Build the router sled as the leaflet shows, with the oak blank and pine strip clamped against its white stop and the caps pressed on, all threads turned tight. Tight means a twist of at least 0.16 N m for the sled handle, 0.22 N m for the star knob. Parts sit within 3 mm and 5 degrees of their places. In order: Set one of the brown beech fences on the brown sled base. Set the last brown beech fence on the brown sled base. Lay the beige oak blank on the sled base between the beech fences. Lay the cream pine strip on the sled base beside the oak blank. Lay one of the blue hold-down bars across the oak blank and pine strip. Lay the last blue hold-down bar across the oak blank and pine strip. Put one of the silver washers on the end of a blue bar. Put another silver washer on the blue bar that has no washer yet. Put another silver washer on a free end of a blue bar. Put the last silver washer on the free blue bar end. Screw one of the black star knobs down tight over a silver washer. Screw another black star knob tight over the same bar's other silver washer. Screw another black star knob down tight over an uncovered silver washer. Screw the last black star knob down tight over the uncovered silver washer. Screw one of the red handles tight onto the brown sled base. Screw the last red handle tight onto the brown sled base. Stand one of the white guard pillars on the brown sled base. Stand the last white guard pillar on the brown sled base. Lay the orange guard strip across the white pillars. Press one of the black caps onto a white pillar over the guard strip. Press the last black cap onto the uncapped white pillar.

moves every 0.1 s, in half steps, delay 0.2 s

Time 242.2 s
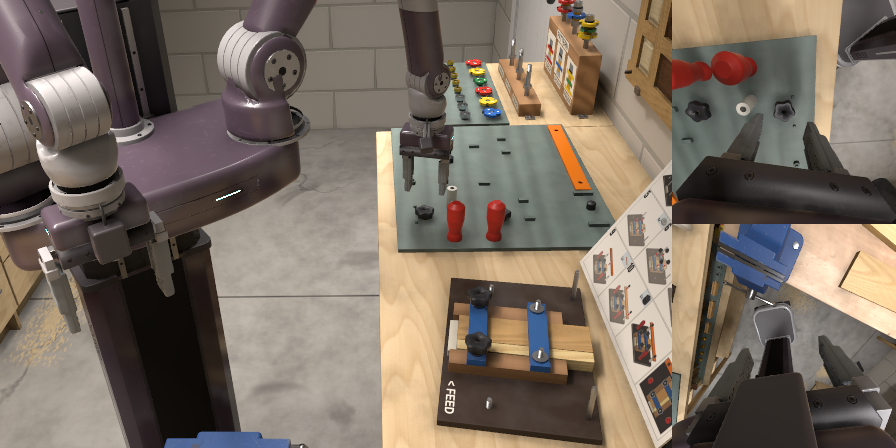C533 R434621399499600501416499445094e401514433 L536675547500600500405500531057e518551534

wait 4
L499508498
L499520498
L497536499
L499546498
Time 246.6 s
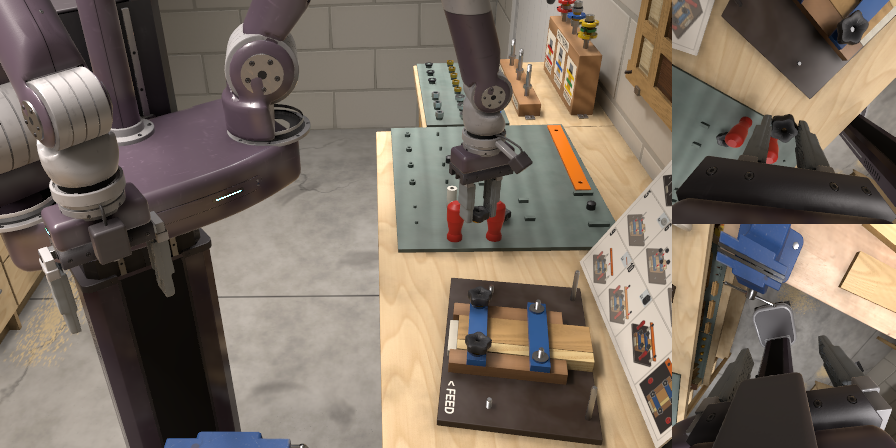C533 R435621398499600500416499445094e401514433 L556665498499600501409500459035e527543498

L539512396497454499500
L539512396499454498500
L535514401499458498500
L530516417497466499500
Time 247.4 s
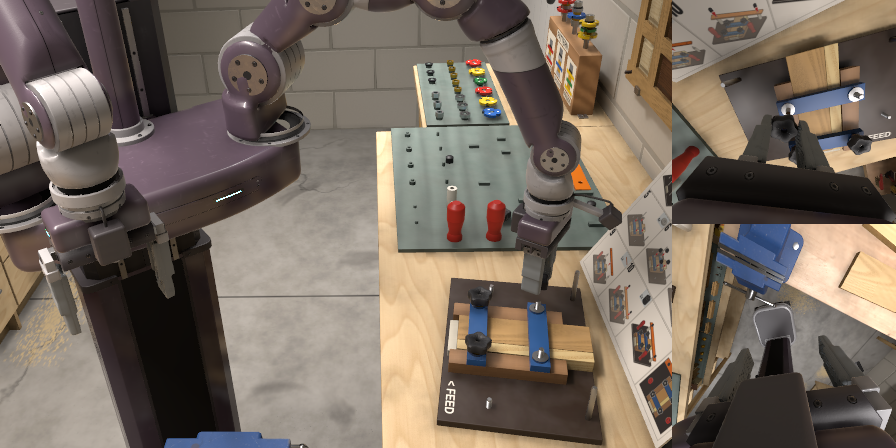C533 R435621398499600501416499445094e401514433 L570672462499600500443500418035e533556475

hold
L497498499
hold
hold
hold
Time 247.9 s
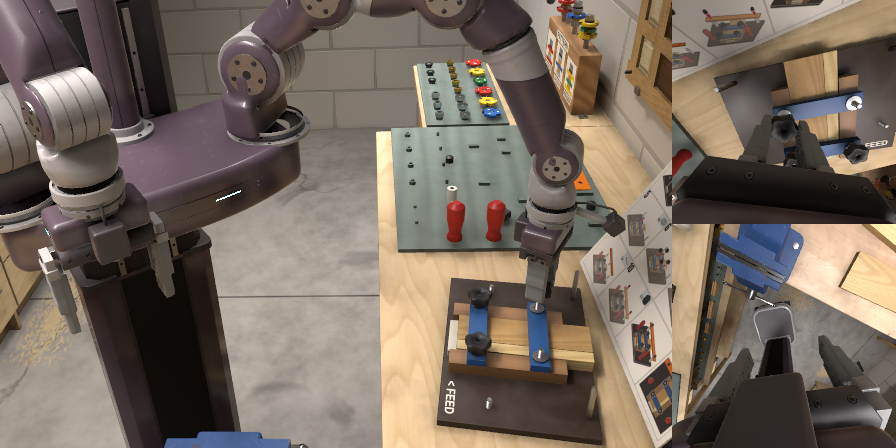C533 R435621398499600501416499445094e401514433 L570673462500600500444500417035e534557474

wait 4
L496496502
hold
hold
hold
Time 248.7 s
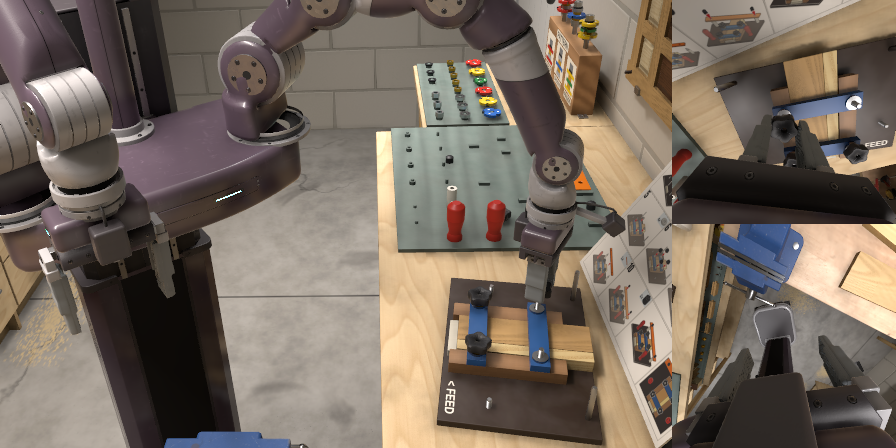C533 R435621398499600501416499445094e401514433 L570673462499600500444500417035e534557475

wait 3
L498498501
L498500501
L497502499
L497506499
L498510501
L496512502
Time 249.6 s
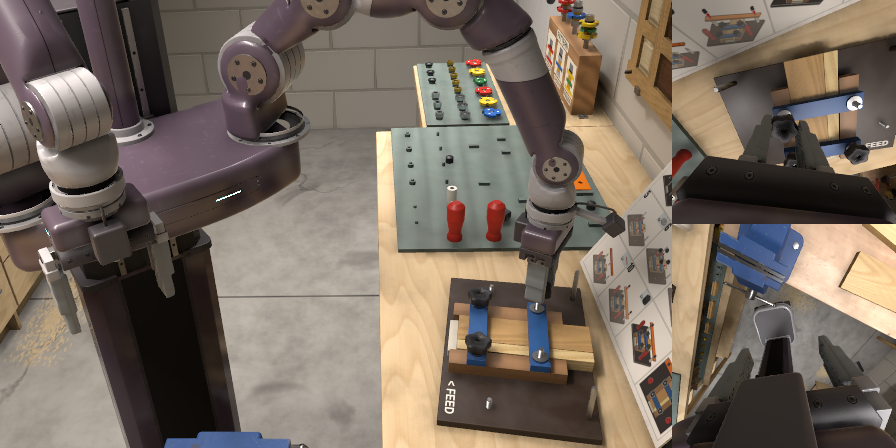C533 R435621398499600501416499445094e401514433 L570673462500600500444500417035e534558474

L496510502
L496508500
hold
hold
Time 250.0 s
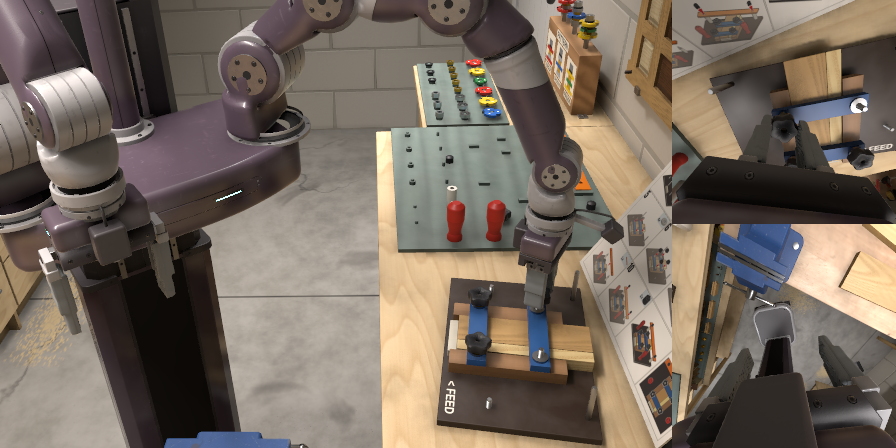C533 R435621398499600501416499446094e401514433 L570676462499600500444500417035e535560474

hold
L498500501
L498502501
L498502501
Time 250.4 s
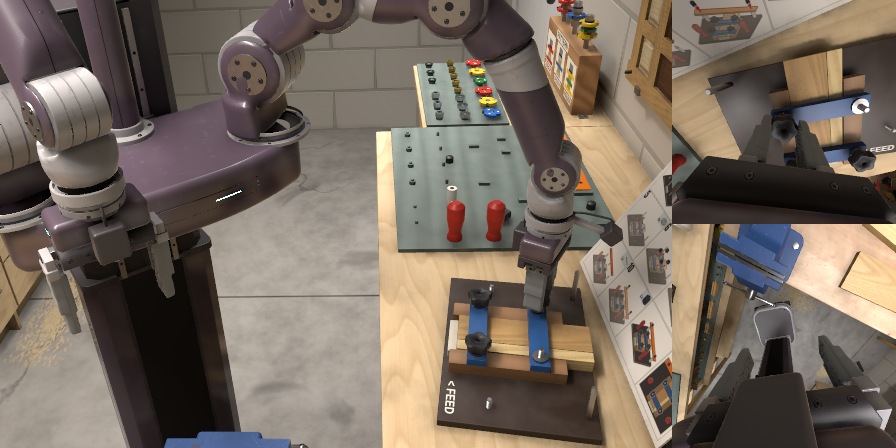C533 R435621398499600501416499445094e401514433 L570677462499600500444500417035e535561474

L498502501
hold
L497500499500504500500
L498500501500530500500
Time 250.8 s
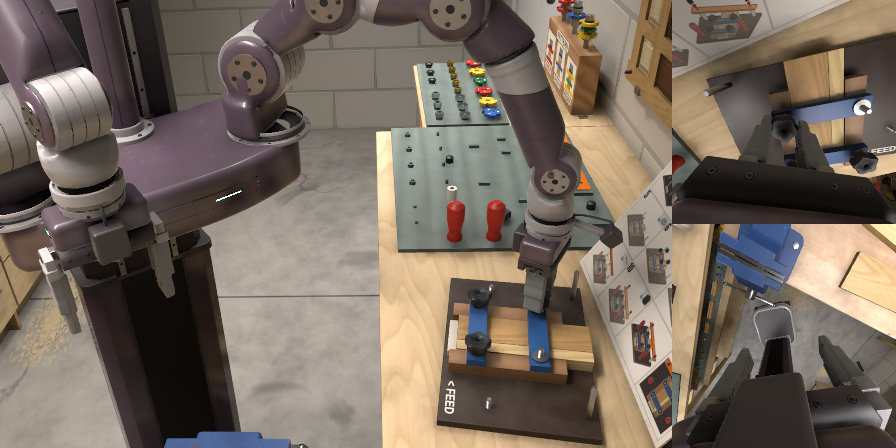C533 R434621398499600501416499445094e401514433 L570678462499600500444500417035e535561474

L498500501500560500500
L498500501500586500500
L498500501500606500500
L498500501500614500500
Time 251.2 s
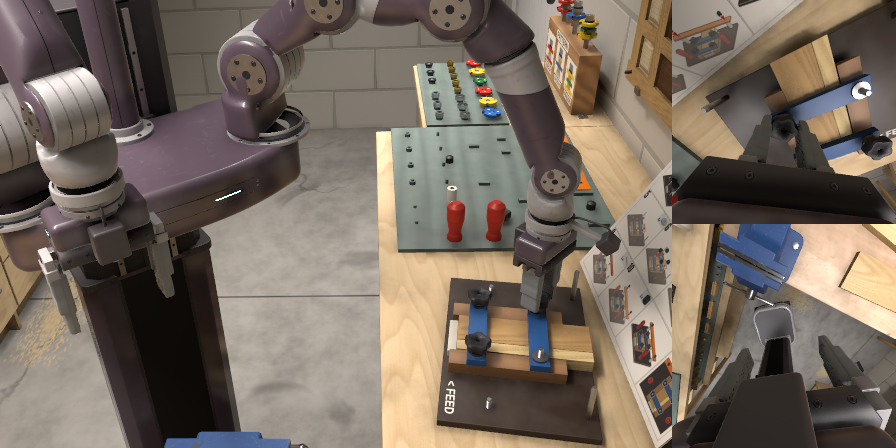C533 R434621398499600501416500445094e401514433 L570678462499600500416500446035e535561474

L498500501500616500500
L497500499500616500500
L497500499500616500500
L497500499500616500500
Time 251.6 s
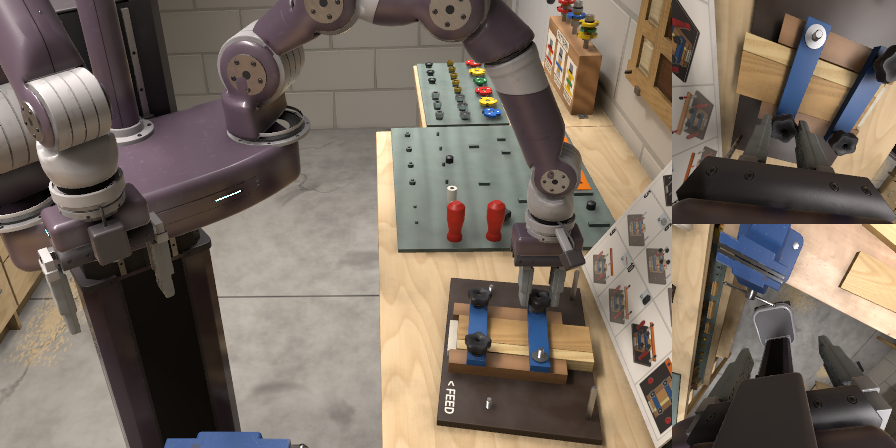C533 R434621398499600501416499445094e401514433 L570678462499600500404499528035e535561474

L497500499500616500500
L497500499500618500500
L497500499500616500500
L497500499500616500500
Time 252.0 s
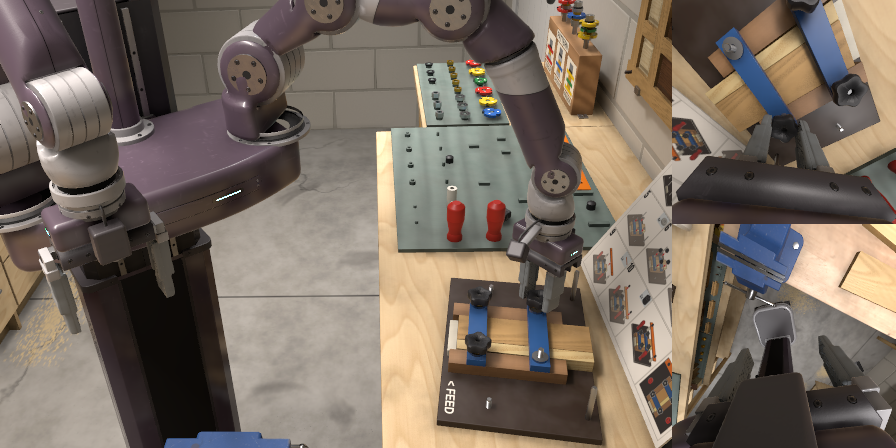C533 R435621398499600501416499445094e401514433 L571678462499600500461500592035e535561474

L497500499500616500500
L497500499500616500500
L497500499500614500500
L497500499500616500500
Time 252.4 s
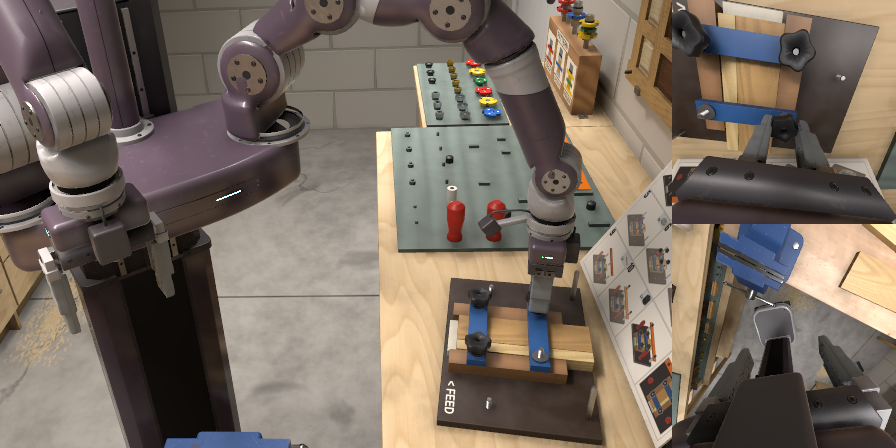C533 R434621398499600501416499445094e401514433 L571678462499600500545501589035e535562474

L497500499500618500500
L497500499500616500500
L497500499500616500500
L497500499500616500500
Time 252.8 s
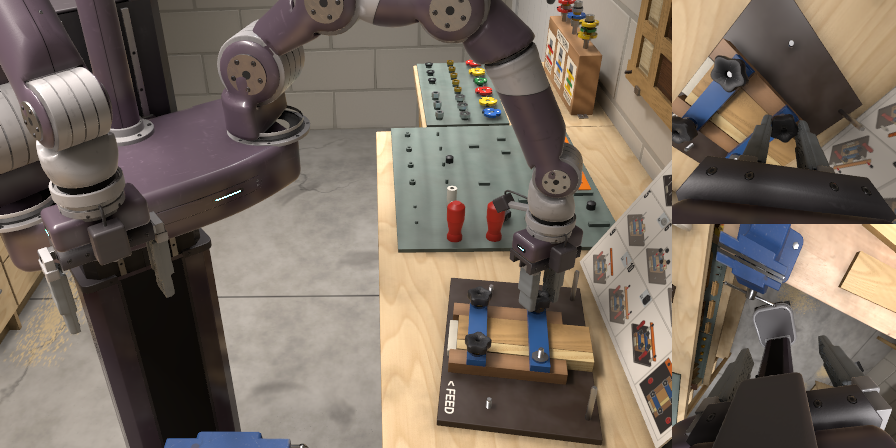C533 R434621398499600501416499445094e401514433 L570678462499600500597501523035e535562474

L497500499500616500500
L497500499500616500500
L497500499500616500500
L498500501500616500500
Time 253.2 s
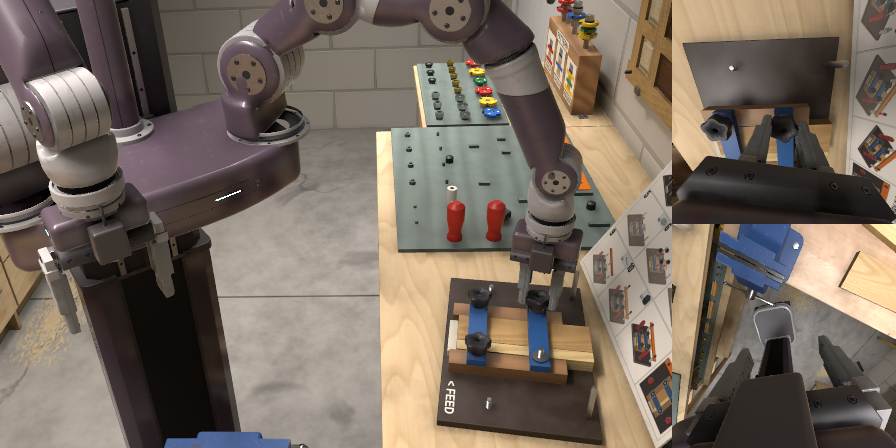C533 R434621398499600501416499445094e401514433 L570678462499600500580501441035e535562474

L498500501500614500500
L498500501500598500500
L498500501500576500500
L497500499500544500500
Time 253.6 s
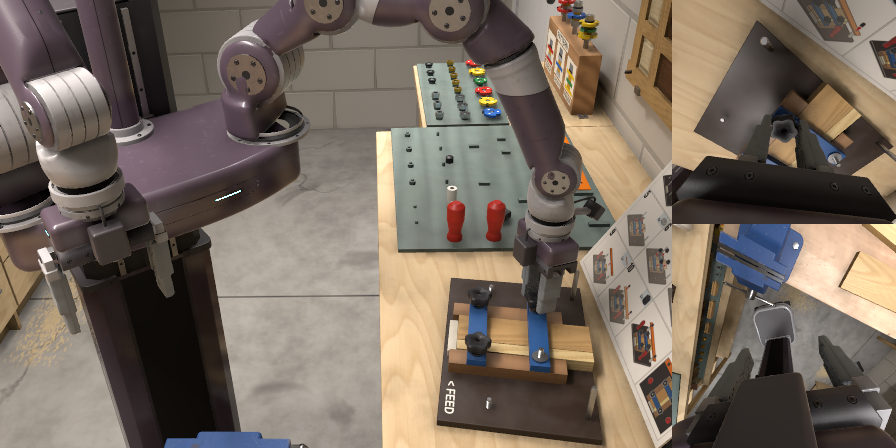C533 R434621398499600501416500446094e401514433 L570678462499600500513501401035e535562474

hold
hold
L497500499500502500514
hold
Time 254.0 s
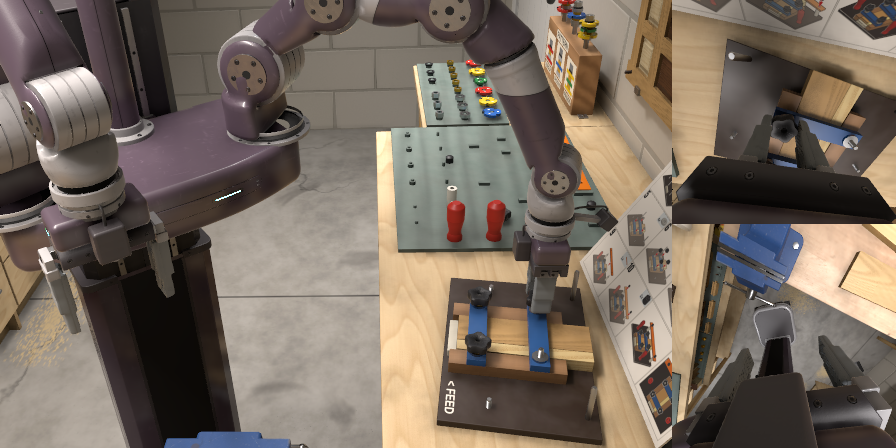C533 R434621398499600501416499445094e401514433 L570678462499600500494500400035e535562474

L498500501500500500500
hold
L496496502500496500500
L496494500500472500500
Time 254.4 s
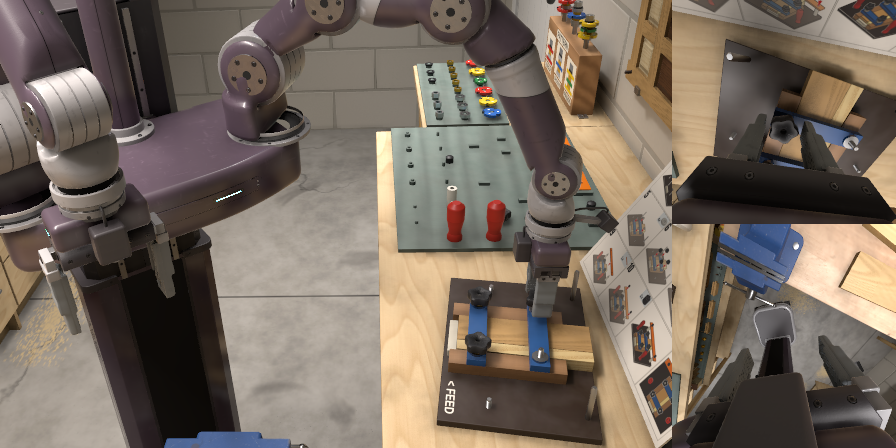C533 R435621398499600501416499446094e401514433 L570679462499600500493500400049e535562474

L497494499500442500500
L500496500500414500500
L498498501500398500500
L496498502500390500500
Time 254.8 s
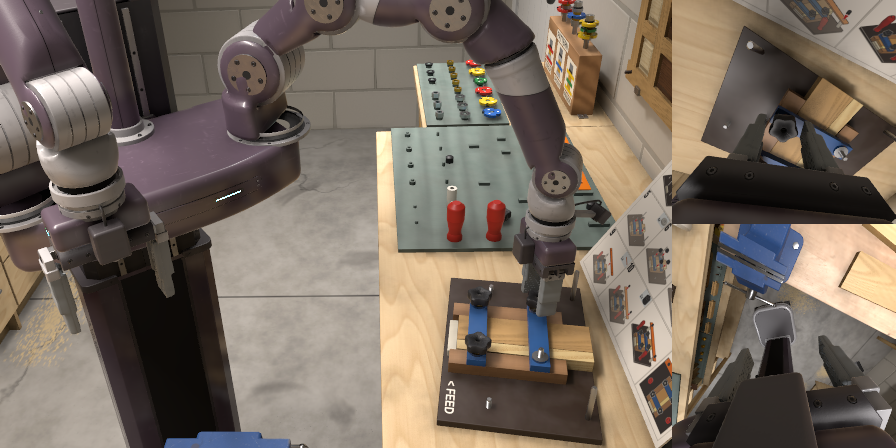C533 R435621398499600501416499445094e401514433 L570678462499600500533501406049e535562474

L496496502502386499500
L497496499502388499500
L497498499499388498500
L498498501499386498500
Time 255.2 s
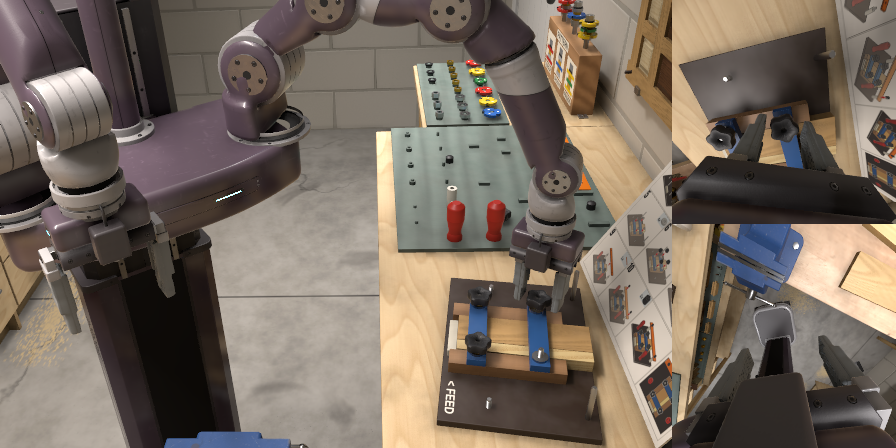C533 R435621398499600501416499445094e401514433 L570678462499600501592501462049e535562474

L498498501500388500500
L498498501500388500500
L496498502500386500500
L496498500500388500500
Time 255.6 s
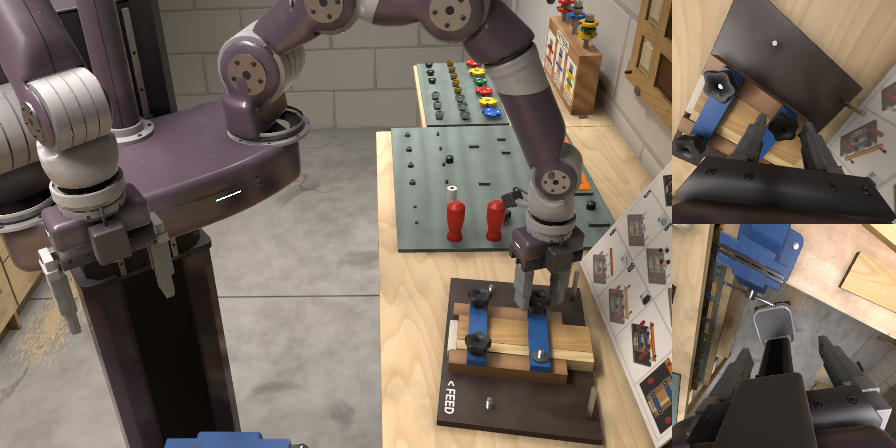C533 R435621398499600501416499445094e401514433 L571678462499600500589501545049e535562474

L497498499500388500500
L498498501500388500500
L498496501500388500500
L498496501500388500500
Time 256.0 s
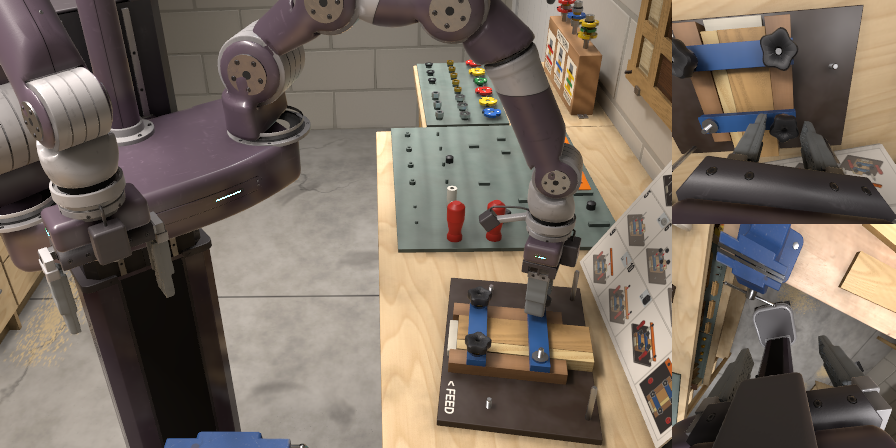C533 R435621398499600501416499445094e401514433 L570678462499600500524500597049e535562474

L497498499499388498500
L496498500499386498500
L496496502500388500500
L498498501500388500500
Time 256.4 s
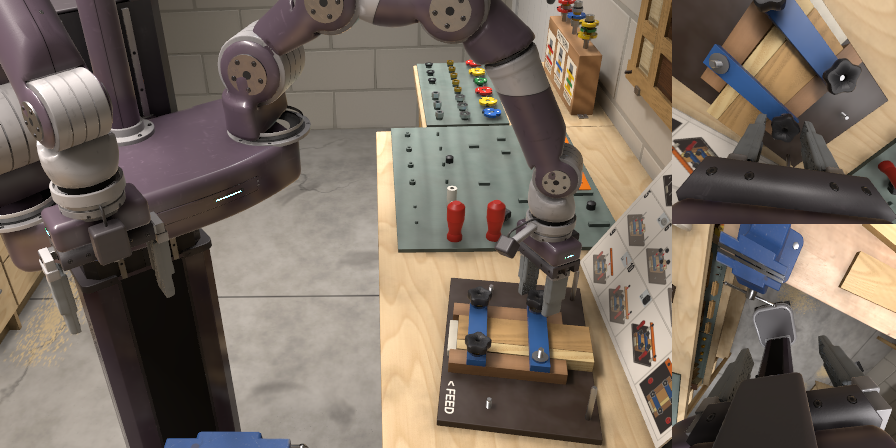C533 R435621398499600501416499445094e401514433 L570678462499600500442499582049e535562474

L497498499500388500500
L497498499500388500500
L498498501500386500500
L496498502500386500500
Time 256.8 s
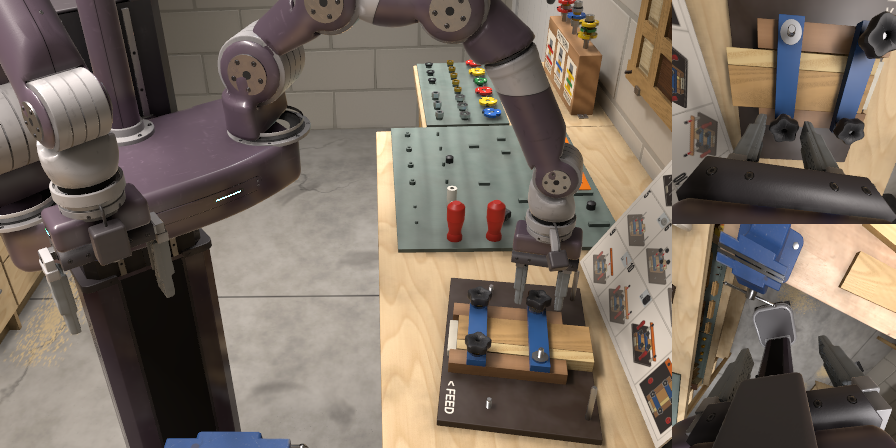C533 R435621398499600501416499445094e401514433 L570678462499600500401499511049e535562474

L496496502501390497500
L498496501501406497500
L497498499500428500500
L497498499500460500500
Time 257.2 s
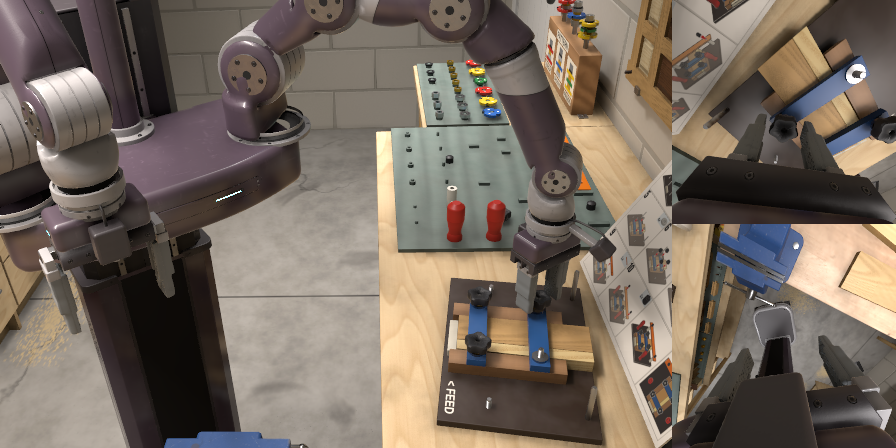C533 R435621398499600501416499445094e401514433 L571678462499600500423500436049e535561474

L498498501500486500460
L496498502500500500460
L496498502500502500465
hold
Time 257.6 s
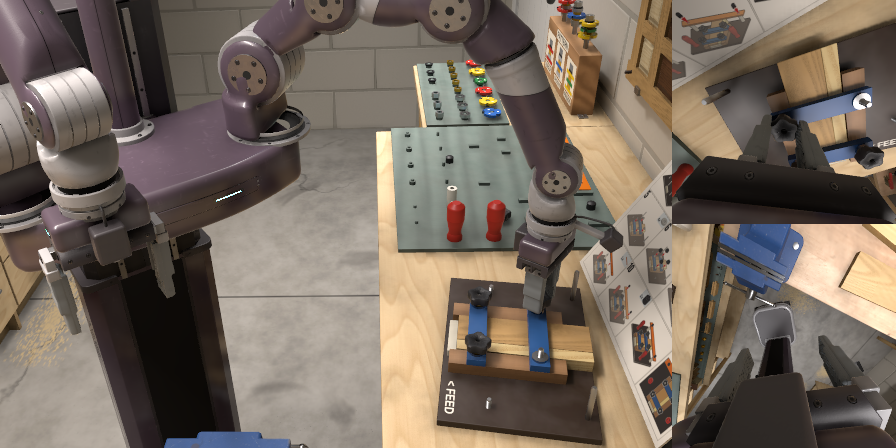C533 R435621398499600501416499446094e401514433 L571678462499600500436499423035e535562474

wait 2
L496498502500528500500
L496500502500560500500
L496500502500586500500
L496500502500604500500
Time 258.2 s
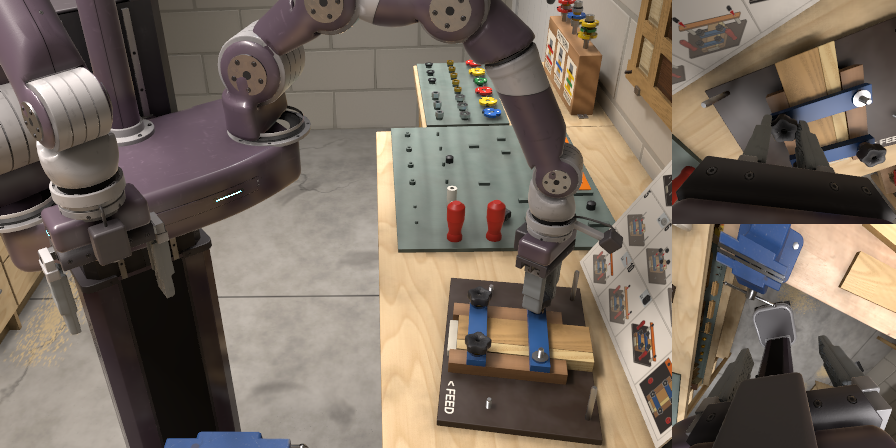C533 R435621398499600501416499446094e401514433 L571678462499600500425499433035e535562474

L496500502500612500500
L496500502500614500500
L498500501500616500500
L498500501500614500500
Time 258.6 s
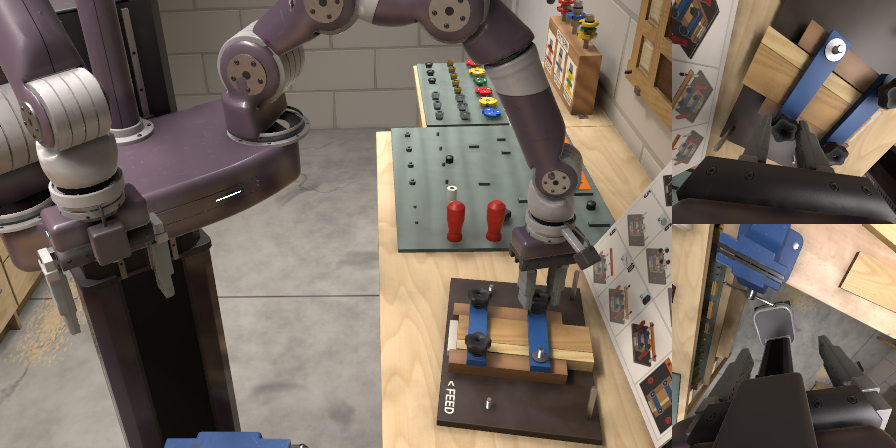C533 R434621398499600501416500446094e401514433 L570678461499600500400499505035e535562474

L498500501500614500500
L498500501500614500500
L498500501500614500500
L498500501500614500500
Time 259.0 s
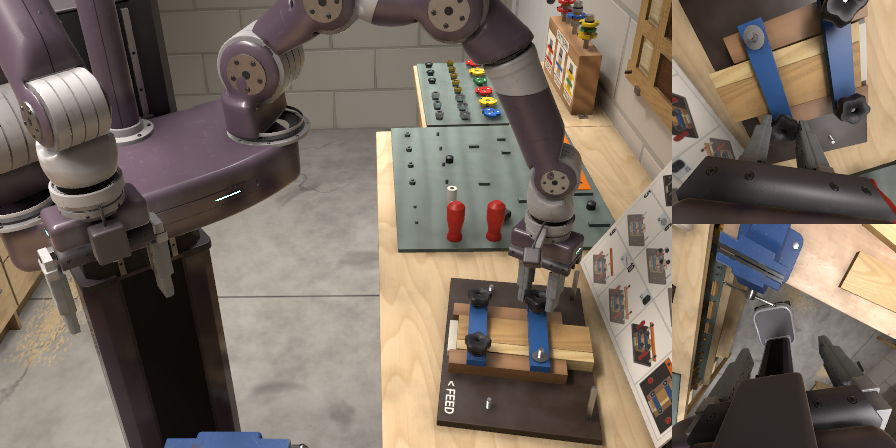C533 R434621398499600501416500445094e401514433 L570678462499600500438499579035e535562474

L500500500500614500500
L500500500500614500500
L500500500500614500500
L500500500500612500500
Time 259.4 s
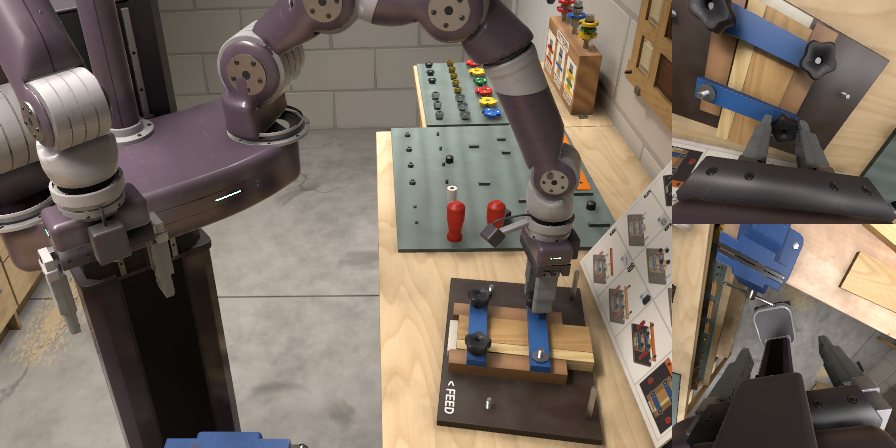C533 R434621398499600501416499445094e401514433 L570678462499600500520500598035e535562474

L500500500500614500500
L499500498500614500500
L499500498500614500500
L499500498500612500500
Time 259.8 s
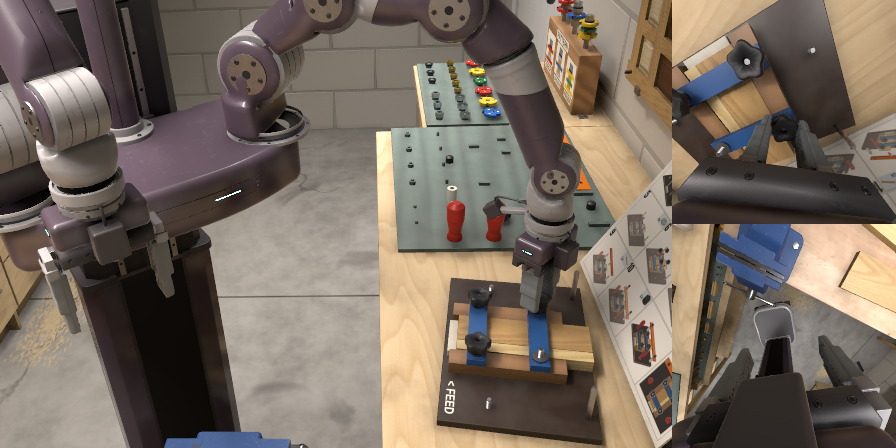C533 R434621398499600501416499445094e401514433 L570678462499600500587501550035e535562474

L499500498500614500500
L497500499500614500500
L497500499500612500500
L496500497500612500500
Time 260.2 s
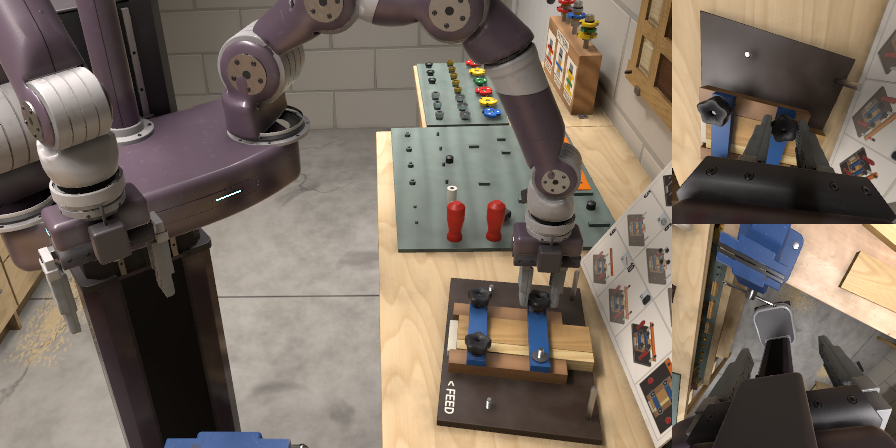C533 R434621398499600501416499445094e401514433 L570678462499600500594501466035e535562474

L496500497500612500500
L496500497500612500500
L497500499500596500500
L496500500500572500500
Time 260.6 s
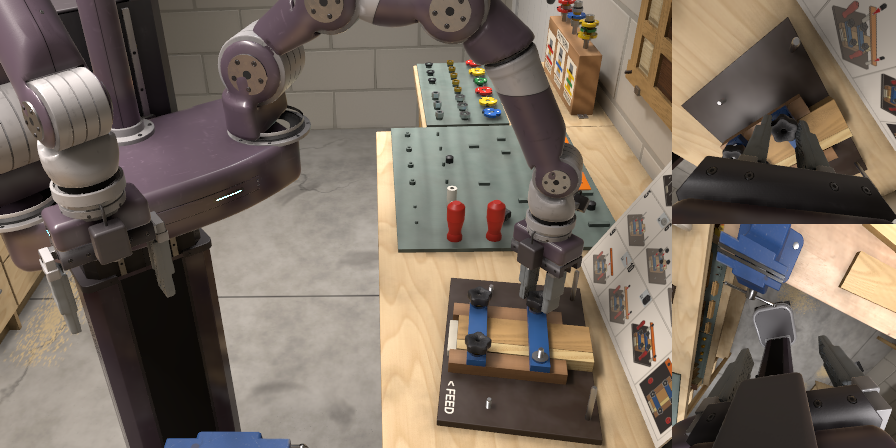C533 R435621398499600501416499445094e401514433 L571678462499600500537501407035e535562474

L496500500500540500500
L496500500500514500500
hold
hold
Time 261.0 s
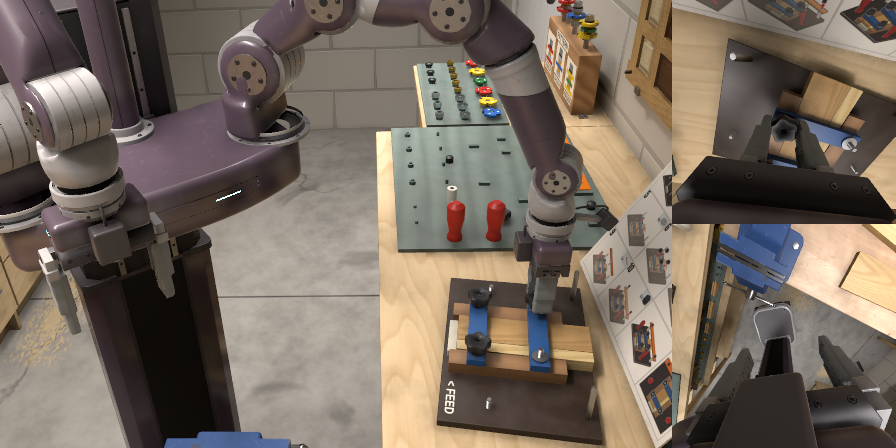C533 R435621398499600501416499446094e401514433 L571678462499600500493500400035e535562474

L496500500500500500514
hold
hold
hold
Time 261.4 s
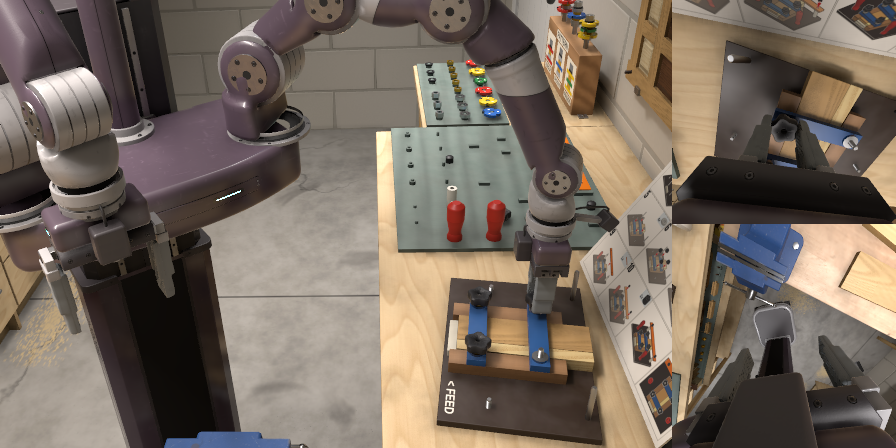C533 R435621398499600501416499446094e401514433 L570678462499600500492500400049e535562474

L498496501500494500500
L498496501500470500500
L498496501500442500500
L497496499500416500500
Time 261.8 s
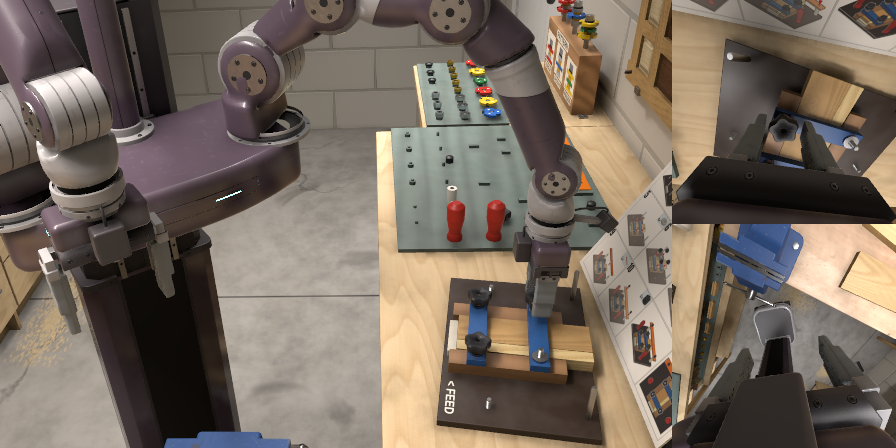C533 R435621398499600501416499446094e401514433 L570678462499600500497500400049e535562474

L497496499501398497500
L498498501502388499500
L498498501500386500500
L498498501500388500500
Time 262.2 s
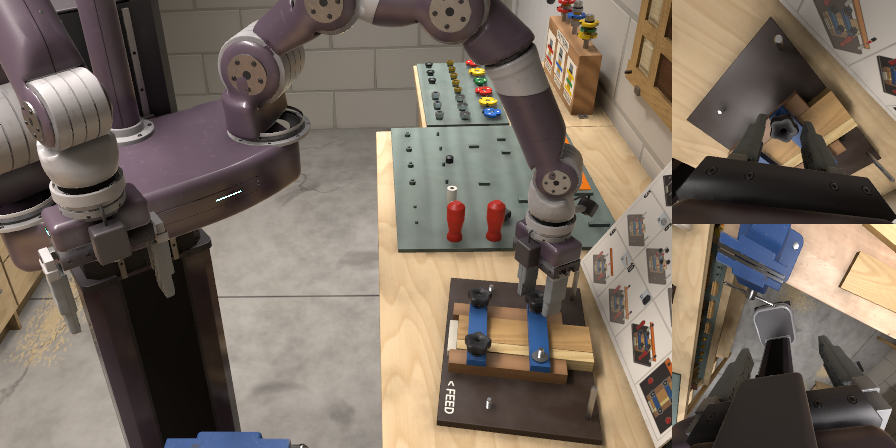C533 R435621398499600501416499445094e401514433 L570678462499600500560501420049e535562474

L496498500500388500500
L496498500500388500500
L498498501500388500500
L498498501500386500500
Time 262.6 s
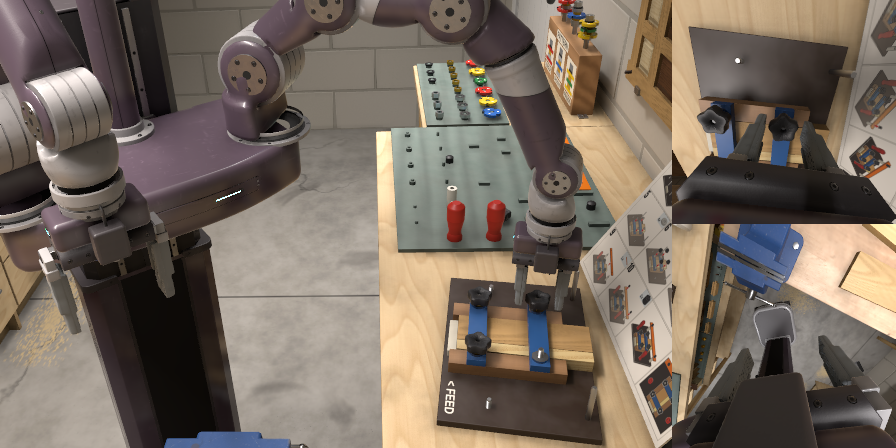C533 R435621398499600501416499445094e401514433 L570678462499600500600501493049e535562474

L498498501500386500500
L497496499500388500500
L497496499500388500500
L496498502502388499500
